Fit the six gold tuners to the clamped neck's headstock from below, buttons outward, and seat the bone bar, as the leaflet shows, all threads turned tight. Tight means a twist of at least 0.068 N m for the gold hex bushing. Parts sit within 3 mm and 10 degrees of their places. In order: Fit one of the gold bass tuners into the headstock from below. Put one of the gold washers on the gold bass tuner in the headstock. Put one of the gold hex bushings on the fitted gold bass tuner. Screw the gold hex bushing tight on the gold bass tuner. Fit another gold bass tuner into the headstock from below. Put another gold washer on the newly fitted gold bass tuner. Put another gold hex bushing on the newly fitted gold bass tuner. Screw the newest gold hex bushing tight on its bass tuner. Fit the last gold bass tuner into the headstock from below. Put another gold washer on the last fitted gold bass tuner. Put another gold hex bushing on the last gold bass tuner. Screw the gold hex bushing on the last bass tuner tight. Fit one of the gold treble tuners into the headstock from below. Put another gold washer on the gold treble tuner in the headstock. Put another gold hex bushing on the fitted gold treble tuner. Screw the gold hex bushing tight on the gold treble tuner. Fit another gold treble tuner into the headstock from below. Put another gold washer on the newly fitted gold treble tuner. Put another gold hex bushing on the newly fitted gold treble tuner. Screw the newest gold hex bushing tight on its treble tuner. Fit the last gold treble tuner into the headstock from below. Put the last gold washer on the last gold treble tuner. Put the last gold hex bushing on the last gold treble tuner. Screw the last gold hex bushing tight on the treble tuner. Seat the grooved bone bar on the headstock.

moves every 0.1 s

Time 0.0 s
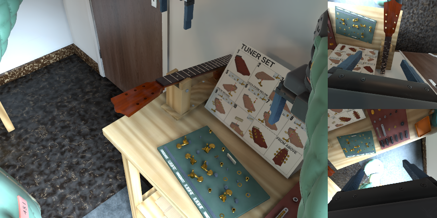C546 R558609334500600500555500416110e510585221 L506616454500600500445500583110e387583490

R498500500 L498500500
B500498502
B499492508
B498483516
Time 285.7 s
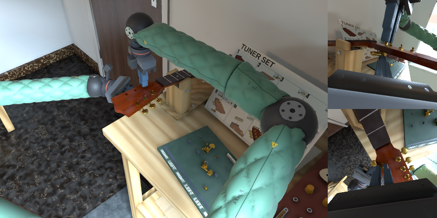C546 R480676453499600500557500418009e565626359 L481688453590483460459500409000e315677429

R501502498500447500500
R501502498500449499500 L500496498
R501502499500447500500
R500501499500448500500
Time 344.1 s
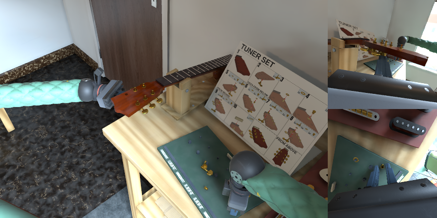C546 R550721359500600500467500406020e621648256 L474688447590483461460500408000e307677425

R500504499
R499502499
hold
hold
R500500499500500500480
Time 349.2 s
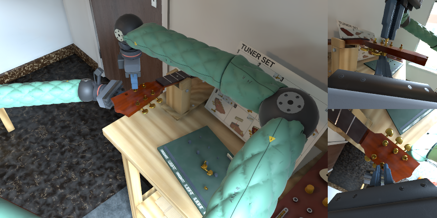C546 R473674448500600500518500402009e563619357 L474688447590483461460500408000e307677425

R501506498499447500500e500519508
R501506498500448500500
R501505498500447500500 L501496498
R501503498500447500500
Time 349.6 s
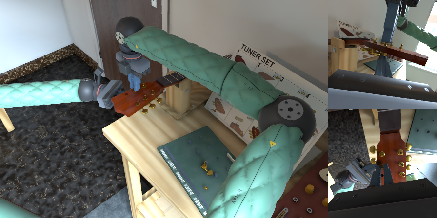C546 R473676448500600500574500433009e564626359 L474688447590483461460500408000e308677425

R501502498500447500500e498516507
R501502498500447500500
R501502498500447499500
R500500498500502500500
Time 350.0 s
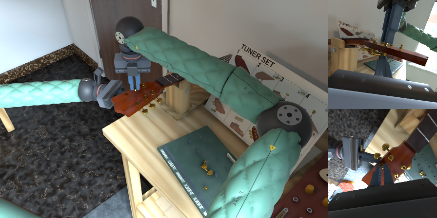C546 R473676448500600500600500507009e565631360 L474688447590483461460500408000e307677425

hold
hold
R501500498
hold
hold
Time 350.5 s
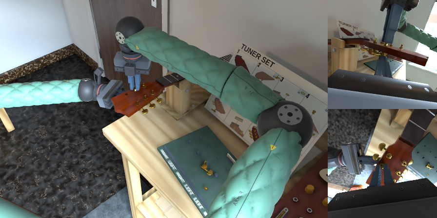C546 R473676447499600500598501482009e565631360 L474688447590483461460500408000e307677425

R501500498500500500510
R501500498500500500509 L500497498
hold
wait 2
R500501499
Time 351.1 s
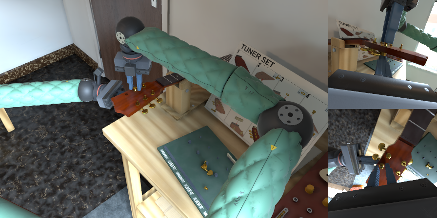C546 R474676447499600500598501482018e565631360 L474688447590483461460500408000e307677425

R500502499
R500504498
R500505498e498502502
R500504498
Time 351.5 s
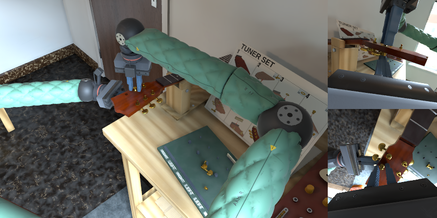C546 R474678447499600500598500482018e565631360 L474688447590483461460500408000e307677425

R500502499
R500502499
hold
hold
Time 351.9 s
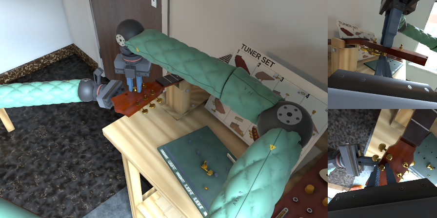C546 R473679448499600500598500482018e565631360 L474688447590483461460500408000e307677425

R500500498501500500497
hold
hold
hold
hold
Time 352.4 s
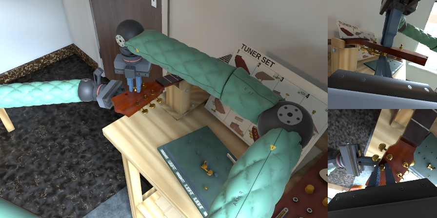C546 R473679448500600500598501482015e565631360 L474688447590483461460500408000e307677425

hold
R501500498500519499500
R501500498500539499500
R500500498500549500500 L501496498
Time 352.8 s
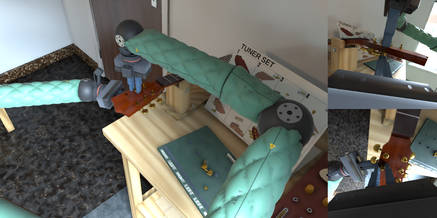C546 R473679447500600500586500450015e565629360 L474688447590483461460500408000e307677425

R500500498500549500500e495490500
R500500499500548500500
R500500499500546500500
R501500498500530500500
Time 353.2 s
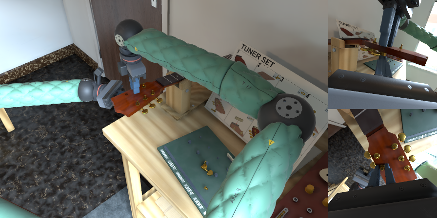C546 R473679448500600500537500407015e563624359 L474688447590483461460500408000e307677425

R501500498
L501497499
hold
R500500499500503500500
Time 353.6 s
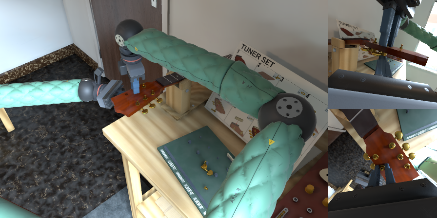C546 R473679447500600500534500406015e563624359 L474688447590483461460500408000e308677425

R500500499500519500500e495495502
R500500499501537500500
R500500498501546500500
R501500498500549500500
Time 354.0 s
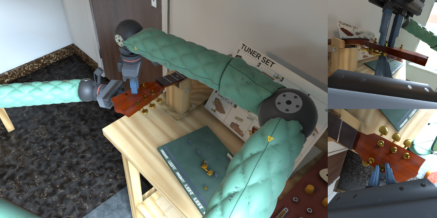C546 R473679448500600500482500402016e562620358 L474688447590483461460500408000e308677425

R500500499500548500500e493488499
R500500499500545500500
R501500498500529500500
hold
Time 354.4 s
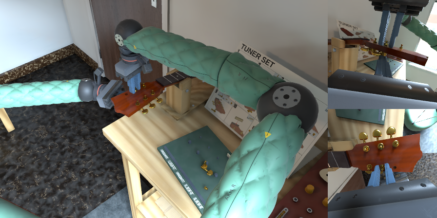C546 R473678448500600500436500424015e561614357 L474688447590483461460500408000e308677425

hold
hold
R500498498
R500496498 L500496498
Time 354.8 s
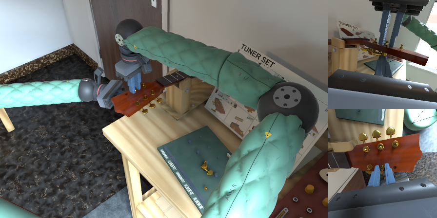C546 R473678448500600500436500424015e561614357 L474688447590483461460500408000e308677425

R500494499
R501494499
hold
hold
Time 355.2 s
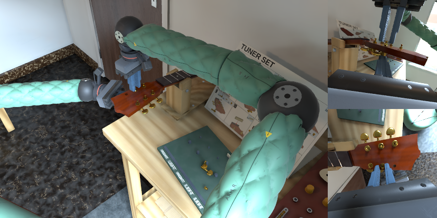C546 R473676448500600500436500423015e561613356 L474688447590483461460500408000e307677425

R500500498
L501497498
hold
hold
R500500498501500500485
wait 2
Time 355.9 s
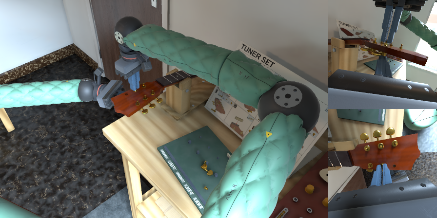C546 R473676448500600500436500423005e561613356 L474688447590483461460500408000e307677425

hold
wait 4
R500500498500477500512
R500500498500454500500e502518507
R500501498500441500500
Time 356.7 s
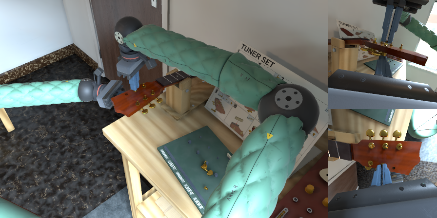C546 R473676448500600500462500407005e562616357 L474688447590483461460500408000e307677425

R500502498500441500500
R501503498499442500500e501523509
R501503499500442500500
R500503499500441500500e500519507
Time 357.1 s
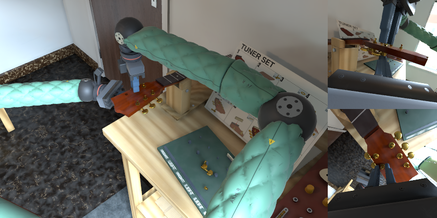C546 R473677448500600500543500410016e564624359 L474688447590483461460500408000e307677425

R500503498500441500500 L501496498
R500500498500443500500
R501501498500445500500e499515506
R501500498500464500500
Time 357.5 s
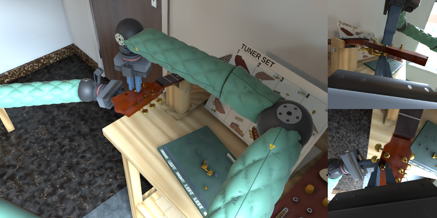C546 R473678448500600500592500462016e565630360 L474688447590483461460500408000e307677425

R500500498500486500500
hold
hold
R500500499500500500484 L501497499
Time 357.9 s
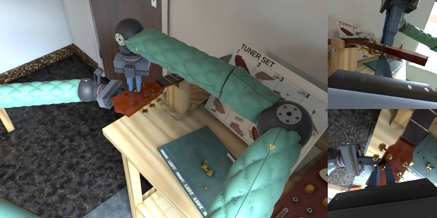C546 R473678448500600500598500482016e565631360 L474688447590483461460500408000e307677425

hold
hold
L500497498
R500500498500504500500
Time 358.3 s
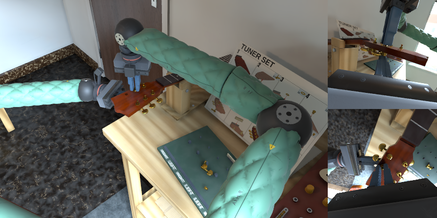C546 R473678448500600500598500482009e564631360 L474688447590483461460500408000e307677425

R500500498500523500500
R500500498500544500500
R500501498500556500500
R500501498500559500500e495487499
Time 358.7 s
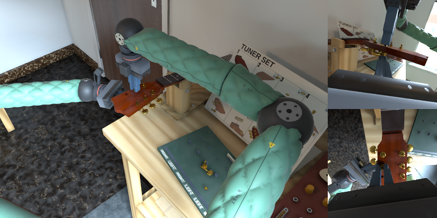C546 R473678448500600500570500428009e564628360 L474688447590483461460500408000e307677425

R500501498500559500500
R500501498500558500500
R500501498500559500500
R500501498500559500500e493485499
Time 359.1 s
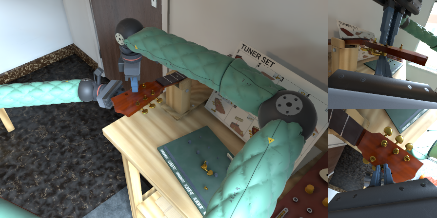C546 R473678448500600500503500400009e563621358 L474688447590483461460500408000e307677425

R500501498500557500500
R500501498500558500500
R500501498500559499500
R500501498500558500500e490484499 L501496498
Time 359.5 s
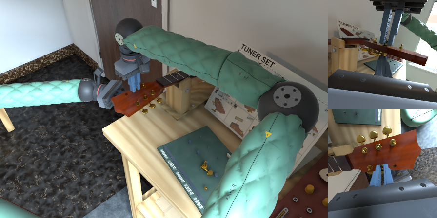C546 R473678448500600500421500438009e561614356 L474688447590483461460500408000e307677425

R500501498500559500500
R501502498500558500500
R501502498500558500500e487482499
R501502498500559500500
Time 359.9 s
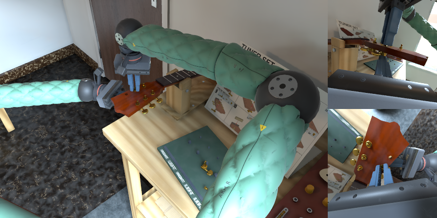C546 R473678448499600500401499517009e557605354 L474688447590483461460500408000e307677425

R501502498500558499500 L501497499
R501502498500558499500
R501502498500559499500e480479499 L501497498
R501502498499558500500
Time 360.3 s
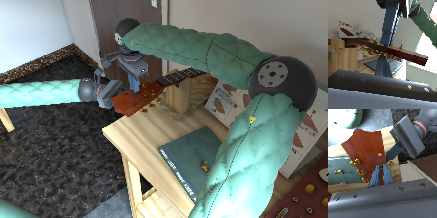C546 R473678448500600500438500579009e551595351 L474688447590483461460500408000e308677425

R501502498499557500500
R501502498500557500500e476479498
R501502498500558499500
R501502498500555499500
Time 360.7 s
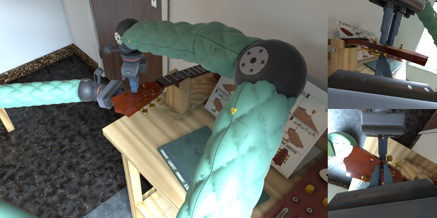C546 R473678448500600500516500599009e543584348 L474688447590483461460500408000e308677425

R501502498500535499500
R501502498500514500500
hold
hold
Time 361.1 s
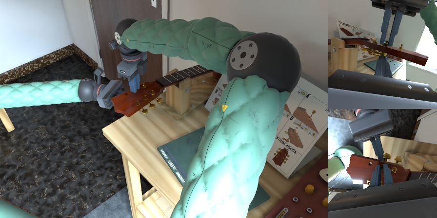C546 R473678448500600500546500589009e539580347 L474688447590483461460500408000e308677425

R500502498500475500510
R500502498500451500507
R501502498500438500500
R501499499500439500500
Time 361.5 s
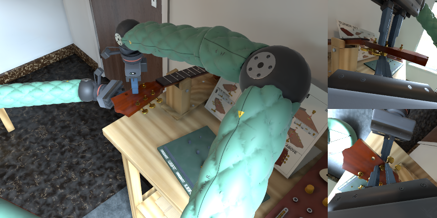C546 R474678448500600500482500598016e546588349 L474688447590483461460500408000e308677425

R500499499500439500500e517529512 L500496498
R500499498500439500500
R500499498501439500500
R500500498501440500500
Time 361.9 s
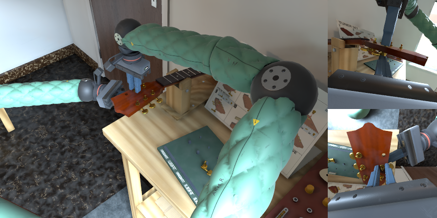C546 R473678448500600500413500549016e553598352 L474688447590483461460500408000e307677425

R500500499500439500500
R500500498500439500500e509527510 L501497498
R500500498500438501500
R501500498500440501500
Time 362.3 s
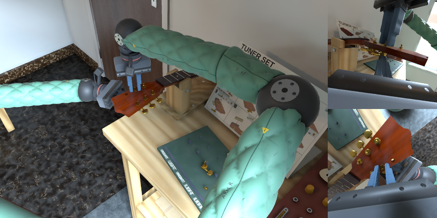C546 R473678447500600500406500465016e559608355 L474688447590483461460500408000e307677425

R501500499500441500500e505524509
R501500499500441500500
R500500498500442500500
R500501498500442500500e503521507
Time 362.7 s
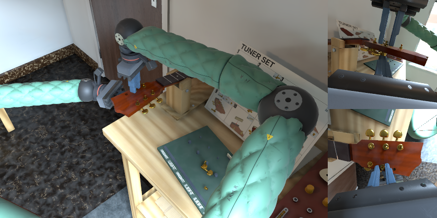C546 R473678448500600500463500407016e562617357 L474688447590483461460500408000e307677425

R500501498501442500500
R500500498500442501500
R500500499500442500500e501520507
R500500499500442500500
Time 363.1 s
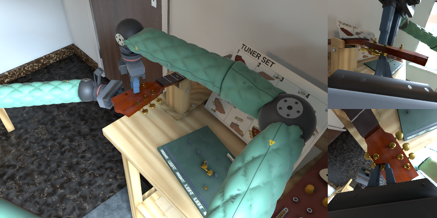C546 R473678448500600500544500410016e564624359 L474688447590483461460500408000e307677425

R500500498500443500500
R501500498500442500500e500517506
R501500498500442500500
R500500498500443500500
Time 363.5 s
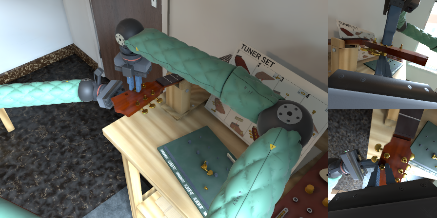C546 R473678448500600500596500472016e565630360 L474688447590483461460500408000e307677425

R500501499500453500500
R500500499500474500500
hold
hold
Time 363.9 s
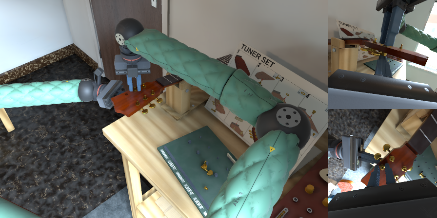C546 R473678448500600500600500505016e565634361 L474688447590483461460500408000e307677425

hold
R500500498500500500484
L501496499
hold
hold
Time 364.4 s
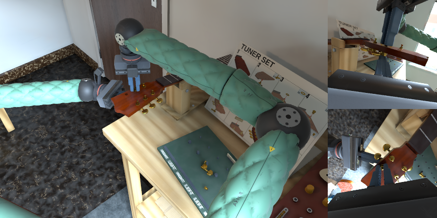C546 R473678448500600499600500505009e565634361 L474688447590483461460500408000e307677425

R500500498501510500500e498498501
R500500498501531500500
R501500498500549500500 L500497498
R501500498500555500500e496491500
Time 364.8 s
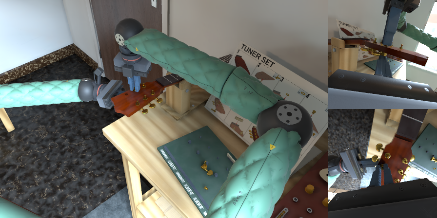C546 R473678448500600500594500467009e565631360 L474688447590483461460500408000e307677425

R500500498500556500500
R500500499500556500500e495487499
R500500499500556500500
R500500499500556500500
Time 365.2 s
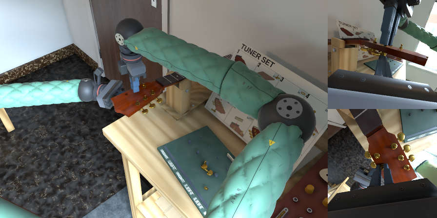C546 R473678448500600500533500405009e564625359 L474688447590483461460500408000e307677425

R500500498500556500500e494487499
R500500498501557500500
R500500498501555500500
R500500499500555500500
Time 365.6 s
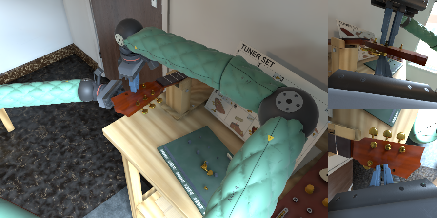C546 R473678448500600500454500411009e562618357 L474688447590483461460500408000e307677425

R500500499500556500500e490483499
R500500499500556500500
R501500498500557500500
R501500498500556500500 L501496498
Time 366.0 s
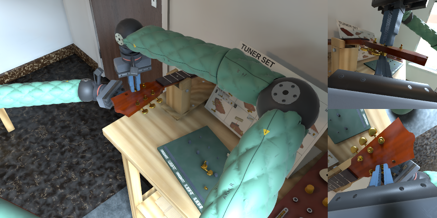C546 R473678448500600500404500471009e559610355 L474688447590483461460500408000e307677425

R501500498500555499500e488483499
R500500498500556499500
R500500498500556499500
R500500498500556500500e485481498
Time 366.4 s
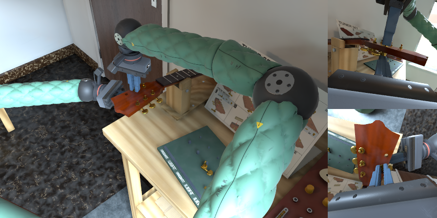C546 R473678448500600500413500549009e555602353 L474688447590483461460500408000e307677425

R501500498500556500500 L501497499
R501500498500556500500
R501500498500557500500
R500500498500555499500e478479498
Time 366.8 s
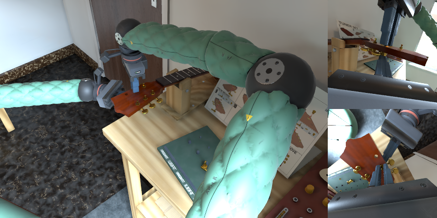C546 R473678448499600500475500597009e550592351 L474688447590483461460500408000e308677425

R500500498500557499500
R500500498500556499500 L500497498
R501500498500545500500
R501500498500524500500
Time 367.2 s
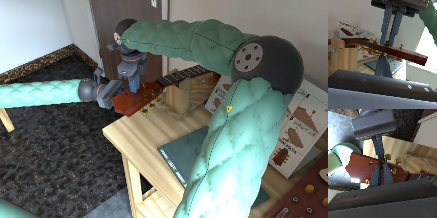C546 R473678448500600500540500592009e541582348 L474688447590483461460500408000e308677425

R501500498500508500500
hold
hold
R500500498500475500510
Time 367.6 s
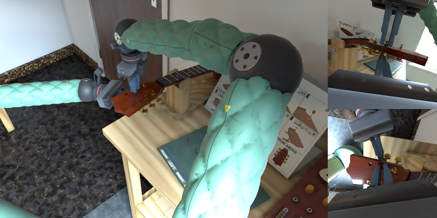C546 R473678448500600500544500590009e540581347 L474688447590483461460500408000e308677425

R500500498500451500507
R501500498500440500500e521531513
R501500499500439500500 L501496498
R499500499500439500500
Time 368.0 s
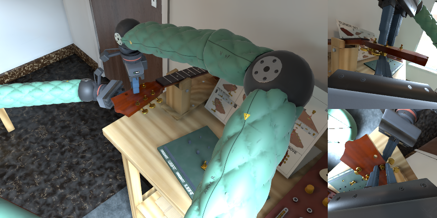C546 R473678448500600500461500592019e548591350 L474688447590483461460500408000e308677425

R500500498500439500500
R501500498500439500500e513529511
R501500498500439500500
R500500498500440500500
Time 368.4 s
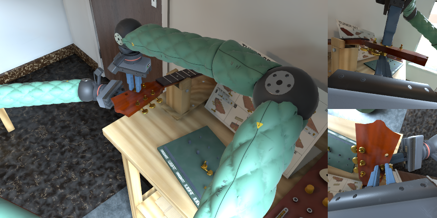C546 R473678448501600500405501530016e555602353 L474688447590483461460500408000e307677425

R500500498500440501500e509527510
R500500499500439501500 L501497498
R501500499500439500500
R500500498500440500500
